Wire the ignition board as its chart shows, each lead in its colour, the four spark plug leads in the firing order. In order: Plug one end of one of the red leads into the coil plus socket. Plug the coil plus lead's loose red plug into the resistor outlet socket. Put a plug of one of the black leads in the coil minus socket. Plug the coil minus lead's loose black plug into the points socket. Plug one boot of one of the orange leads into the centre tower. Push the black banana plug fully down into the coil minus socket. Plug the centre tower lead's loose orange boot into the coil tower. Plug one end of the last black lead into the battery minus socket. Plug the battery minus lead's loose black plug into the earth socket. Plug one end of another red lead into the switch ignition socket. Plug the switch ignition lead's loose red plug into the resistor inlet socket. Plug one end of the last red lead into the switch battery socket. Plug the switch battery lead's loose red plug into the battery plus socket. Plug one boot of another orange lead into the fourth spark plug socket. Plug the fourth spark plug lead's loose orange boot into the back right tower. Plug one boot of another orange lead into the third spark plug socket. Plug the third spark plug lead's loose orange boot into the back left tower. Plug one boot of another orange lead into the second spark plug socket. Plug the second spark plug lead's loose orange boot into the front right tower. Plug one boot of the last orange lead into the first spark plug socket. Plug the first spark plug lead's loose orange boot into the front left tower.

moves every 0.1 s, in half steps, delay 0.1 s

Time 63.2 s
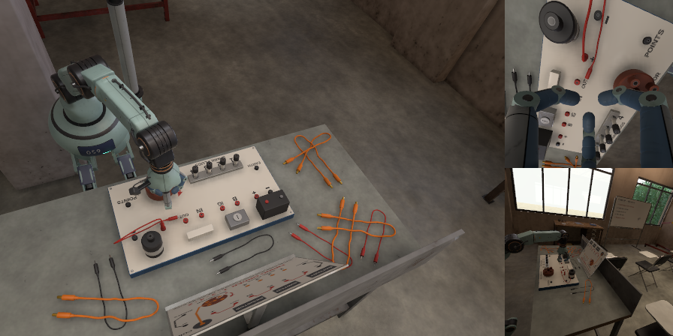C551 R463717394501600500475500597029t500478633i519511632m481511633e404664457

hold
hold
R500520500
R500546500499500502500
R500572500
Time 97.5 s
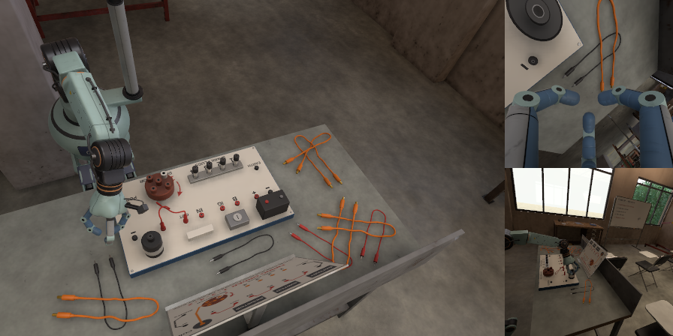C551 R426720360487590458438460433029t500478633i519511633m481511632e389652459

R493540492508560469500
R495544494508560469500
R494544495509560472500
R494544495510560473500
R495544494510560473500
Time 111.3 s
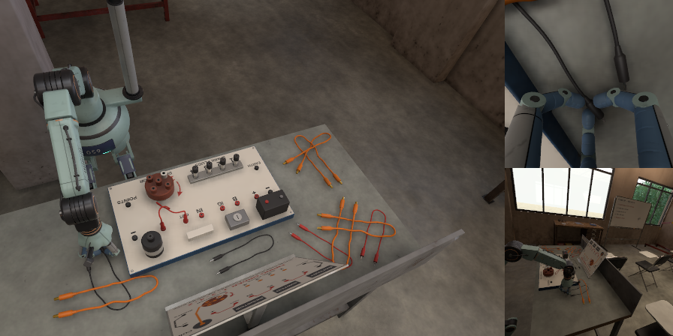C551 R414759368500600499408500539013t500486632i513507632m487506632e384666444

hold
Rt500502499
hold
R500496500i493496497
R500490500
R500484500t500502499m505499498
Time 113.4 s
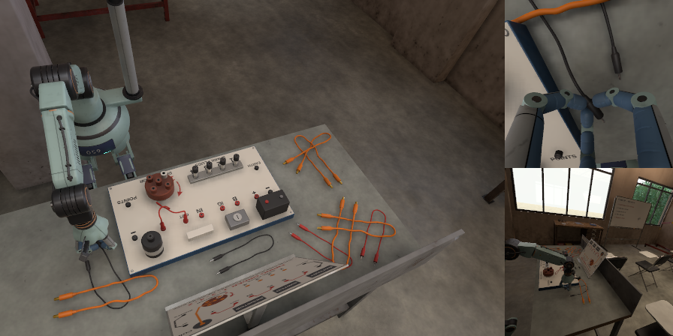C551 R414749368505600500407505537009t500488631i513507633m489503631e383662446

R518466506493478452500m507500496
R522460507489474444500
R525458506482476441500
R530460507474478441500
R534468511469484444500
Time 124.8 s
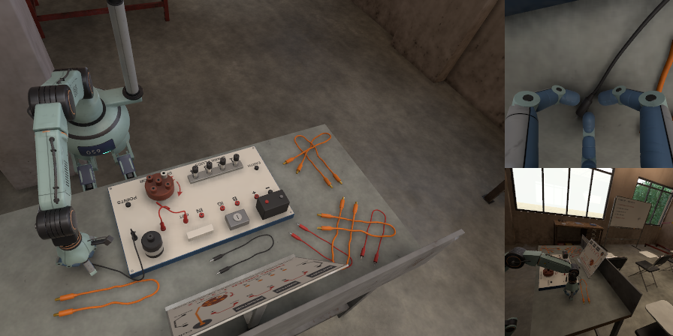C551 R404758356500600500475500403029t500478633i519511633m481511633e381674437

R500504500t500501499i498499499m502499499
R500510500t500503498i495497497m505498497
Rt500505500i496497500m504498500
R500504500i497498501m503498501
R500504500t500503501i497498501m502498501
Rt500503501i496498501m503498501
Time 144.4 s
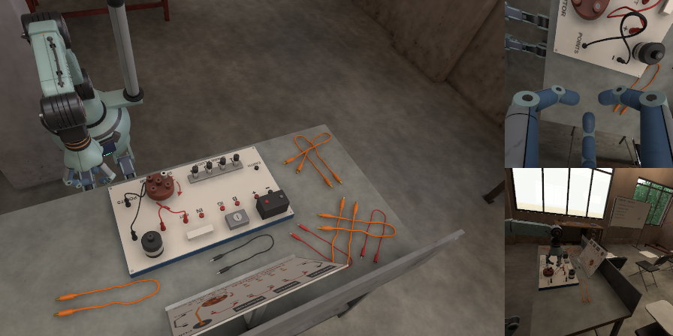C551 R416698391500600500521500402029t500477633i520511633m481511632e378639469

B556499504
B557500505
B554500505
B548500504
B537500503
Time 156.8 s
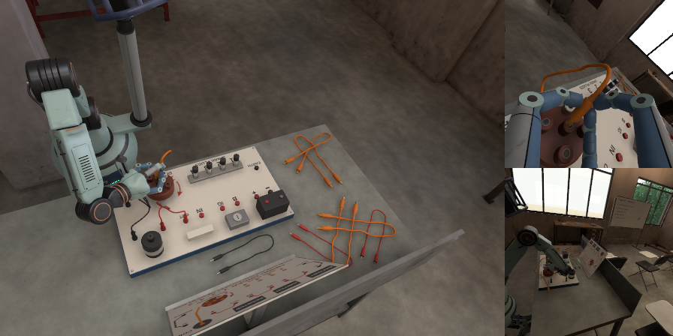C551 R452723424555524580583489446012t500483633i510508632m491507630e396643427

R503504502495500494500
R504504501495500494500
R504506501498500496500
R506510502
R504510501
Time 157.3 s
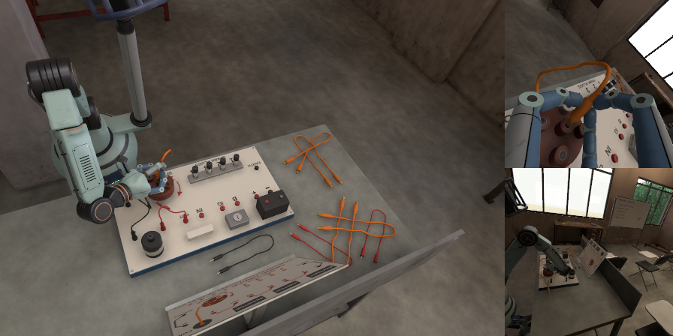C551 R453724425556524579583483446012t500482633i510508632m491507630e396643426

R502506501
R500504500
hold
hold
Rt500508495i496493495m502496499
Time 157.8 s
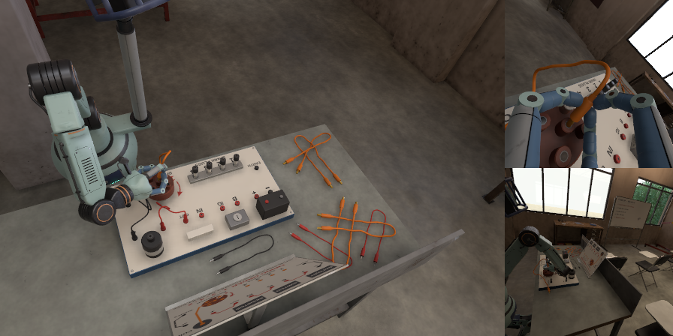C551 R454726425556524579583483446012t500482633i510508632m491507630e397644425

hold
hold
R497498498
R495498494t500507495i496493496m501496499
R495498494i497494496
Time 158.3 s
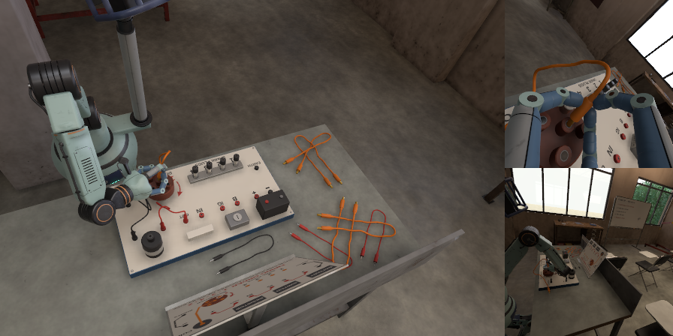C551 R454726425556524579583483446012t500483633i510508632m491507631e396644425

R495500494
R493500492i497494497m500496499
R494500491m501496499
R494502491t500508495i496493496m502495497
R494502491i495493496m503495497
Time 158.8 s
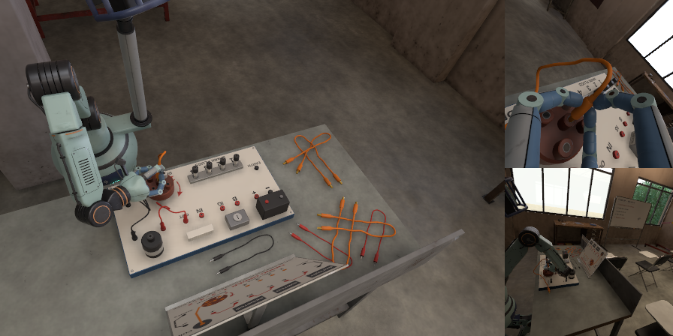C551 R452725423556524579583483446013t500482633i511508631m490507632e396644425

Rt500509494i495493495m503494496
R498502496
hold
Ri495493496
hold
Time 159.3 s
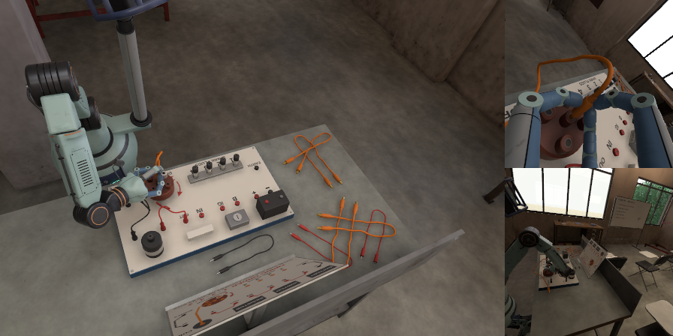C551 R451725422556524579583483446012t500482633i511507631m491507631e396644424

Rt500510493i494492495m504494496
R501504496t500516488i485488487m512489488
R499504494t500523481i477484477m520485478
R499504494t500523481i478484477m519484477
R500506497t500524481i479483479m517483479
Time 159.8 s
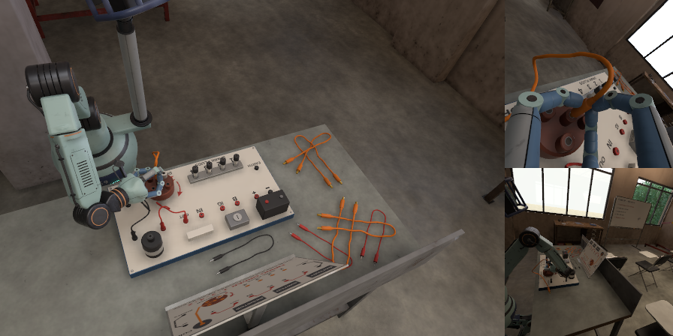C551 R451725422556524579583483446008t500483632i508507629m495507630e396644424

R501508498i480483479
R501510498
R501510498
R500512497
R501514498
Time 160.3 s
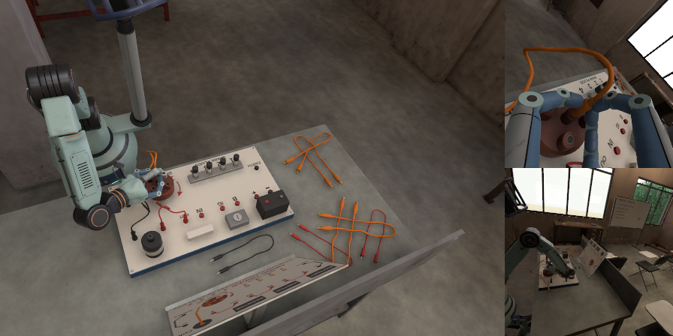C551 R451727422556524579583483446008t500484632i508507630m496507630e396645423

R501516498t500523483i477484476m518484476
R501518498
R501520498
R501522498
R502524497
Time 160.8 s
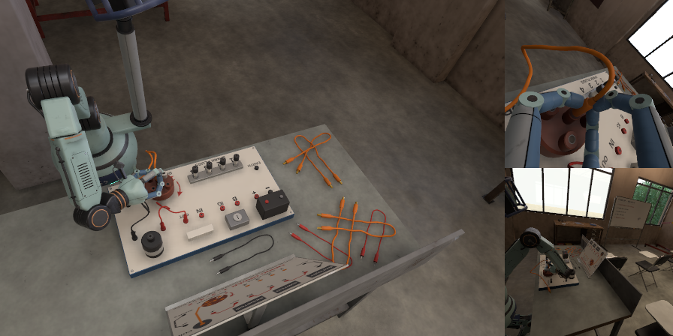C551 R451727422556524579583483446008t500484632i509508630m497508630e396645423

R502524497
hold
hold
hold
hold
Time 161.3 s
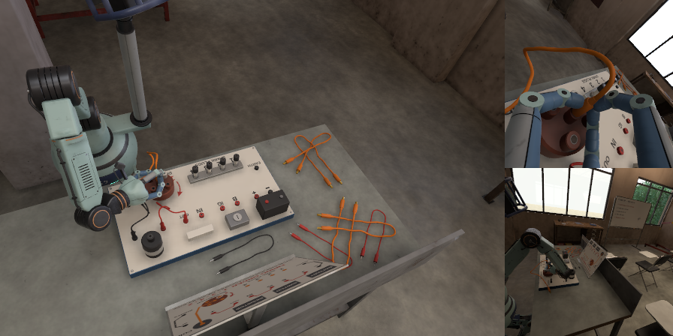C551 R451729422556524579583484446009t500485631i509508630m497508630e396646422

hold
R501514496
R501512496t500517488i481486483m514488482
R501508496t500506497i492495496m506495495
R501504496t500499500i500500501m499500500
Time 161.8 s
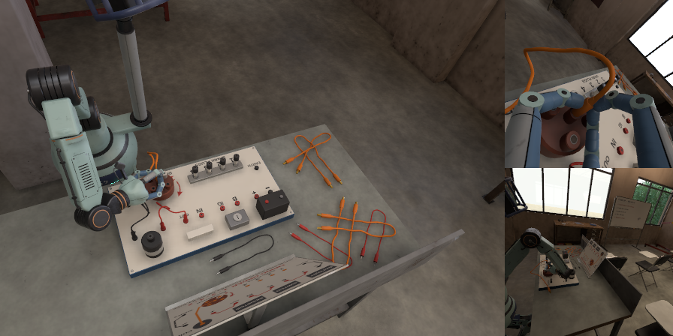C551 R451729422556525579583484446009t500484632i509508630m497508630e396646422

R501502496t500497499i502501500m497501500
R500498497t500500499i500499500m500500499
Rt500499499i501500499m499501499
R500496497t500495499i505503499m492504500
R496496492t500493500i509503501m488504501
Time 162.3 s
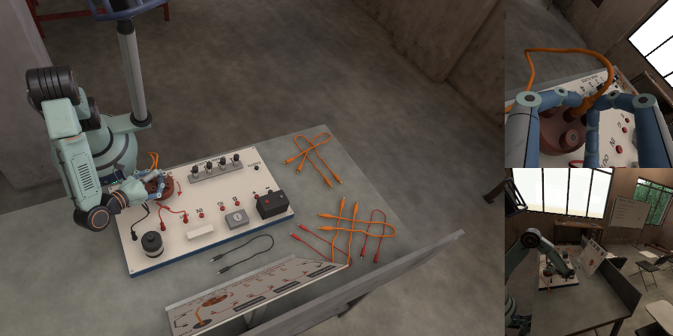C551 R451728421556524579583483446014t500480632i511509631m495510630e396646422

R491492488t500495501m488502502
R486484482t500500501m492500502
R481476476i503500501m495500501
R479466472496498499500m497500501
R477458470490496497500i501500501
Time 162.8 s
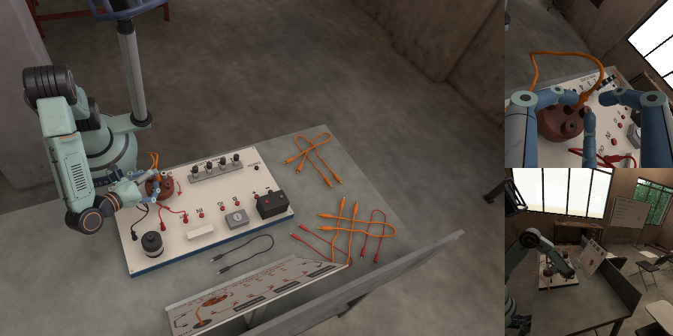C551 R448724416556524579583483446030t500476632i520512632m481512632e394645422

R475454474478492496500
R474456475468486496500
R470462477456480495500
R467474478449474494500t500501500i499499500m501499500
R462482477445470494500m500499500
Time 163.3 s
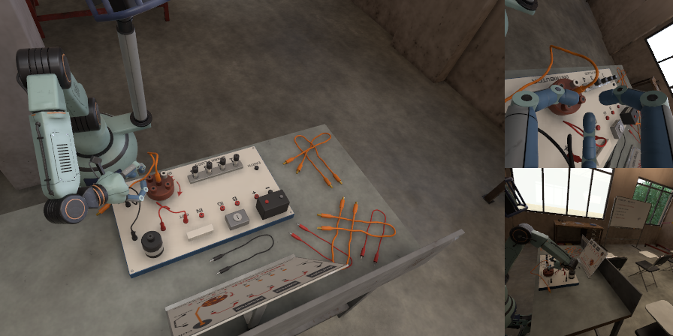C551 R440713409548546575587466465031t500477632i520512633m480512633e390639431

R459490474445466494500
R456494475447462498500
R455498474449458502500
R456504475455452504500
R459512474459448504500
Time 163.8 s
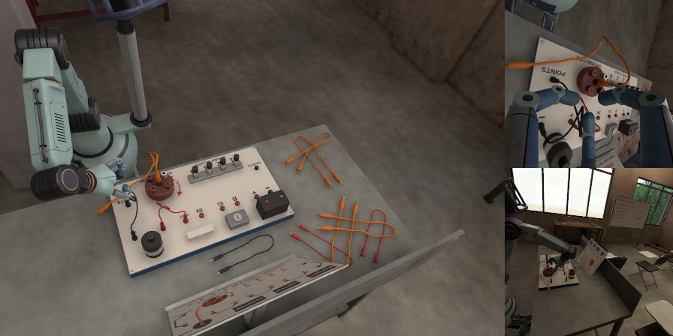C551 R427712402526578557589458518029t500478632i520511633m480511633e387633442

R462522474466446505500
R464530478474442508500
R469536482479440512500
R472540481483440512500
R476538485488446509500
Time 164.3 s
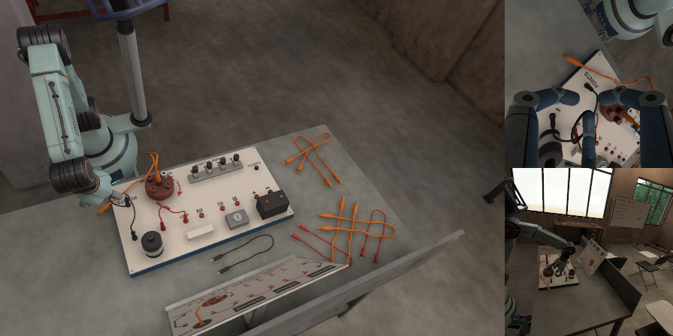C551 R416720395494592539565474571029t500478632i520511633m480511633e388632445

R481532488491456508500
R486522492495468506500
R492512494498480506500
R495506496498490503500
hold
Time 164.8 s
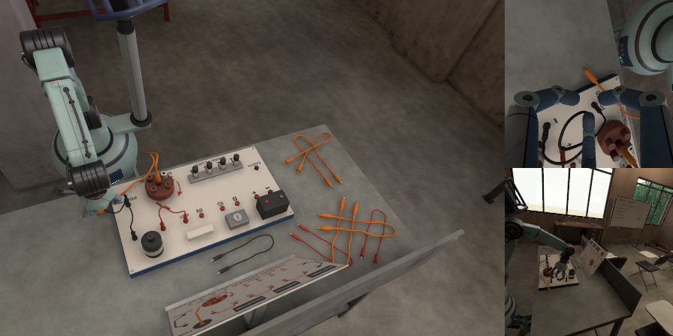C551 R411727392477593530540481590029t500478632i520511633m480511633e390633443

hold
hold
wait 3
R499500502
hold
hold
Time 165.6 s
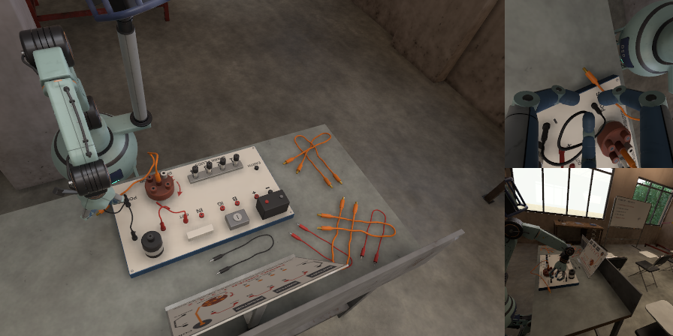C551 R411727392477593529540482590029t500478632i520511633m480511633e389633444

hold
R500498500499508502500t500499500i500501500m500501500
R501494498495516504500t500498500i501501500m499501500
R502490497489526504500
R505488496485538506500t500498500i502501500m498501500
R506486492482550507500
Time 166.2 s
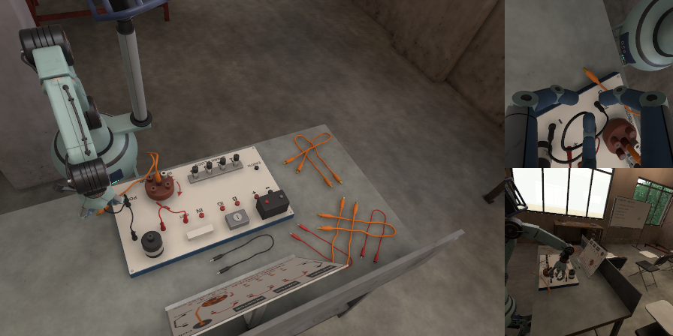C551 R412726392478594528550486585031t500476633i520512633m480512633e389633445

R508488489480558507500
R512492484480562510500
R513496482482564511500
R516500479483564510500
R516500479482564507500
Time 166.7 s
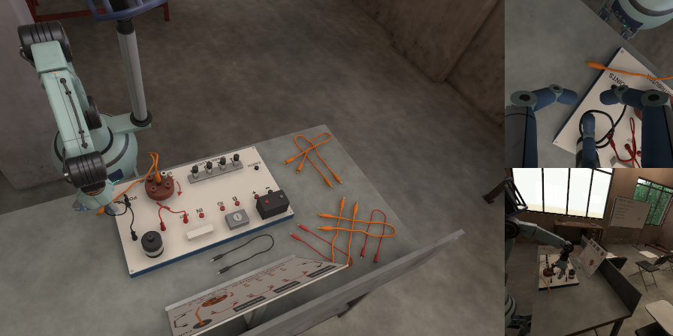C551 R414723388483596521588505547034t500475633i521513633m479513633e388632446

R516500479484564505500
R516500479485564506500
R516500479485566506500
R516500479486566505500
R516500479486566505500
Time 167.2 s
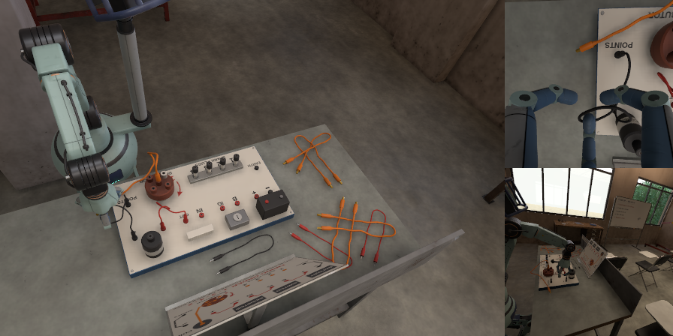C551 R419723382487598515598515486034t500475633i522513633m479513633e389633445

R514500478485566504500
R514500478486566502500
R516500479489566502500
R516500479489566502500
R516500479489566502500
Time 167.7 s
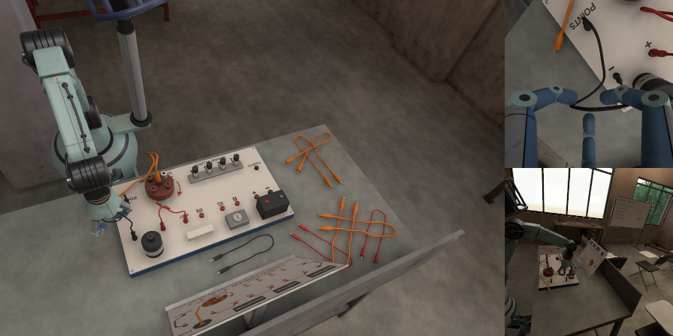C551 R423723376491599510569513429034t500475633i522512633m479513633e390634442

R516500479490568500500
R516500479490568497500
R514500478490566497500
R514500481491566498500
R516500479492566497500
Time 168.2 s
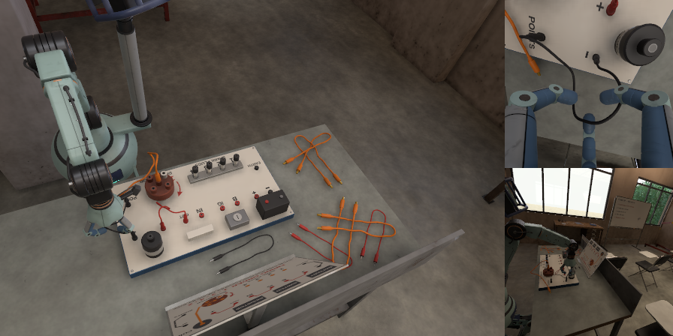C551 R428723370496600504513504401034t500475633i522512633m479513633e391635440

R516500479492566497500
R513502482494568495500
R512506484495568496500
R509512484497566498500
R508518489497566498500
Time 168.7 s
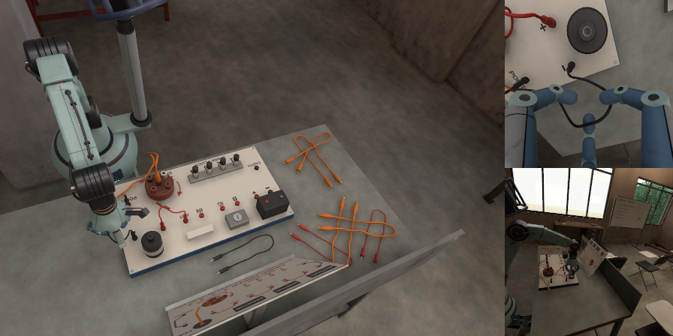C551 R432724365499600500451499413034t500475633i521512632m478513633e393636438

R505522494500568497500i501501500
R502522497501564498500
R502522497501556498500i501502500
R502520497501548498500
R501514498500534500500
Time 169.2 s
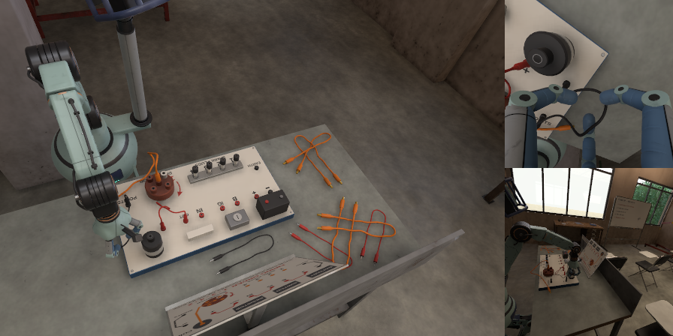C551 R433729363500600500410500456034t500475632i522512632m478513633e394638435

R500508500500522500500i500500501
Ri500499500
R498500499500502500500
R500500500
hold
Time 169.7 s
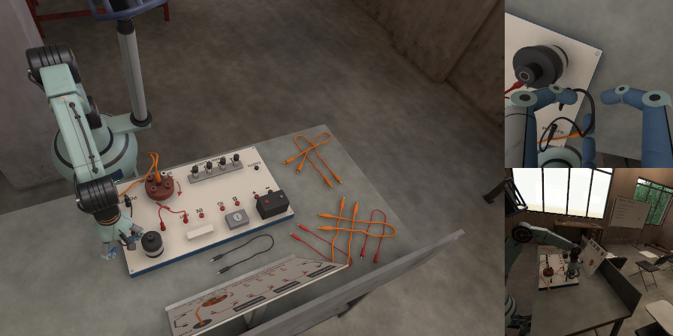C551 R433732363500600500404500474035t500474633i522513632m478513633e395638434

R500502500
R501508506
R504516515
R508524523
R510530530m501499500
R512528531t500505498i494497497m506496497
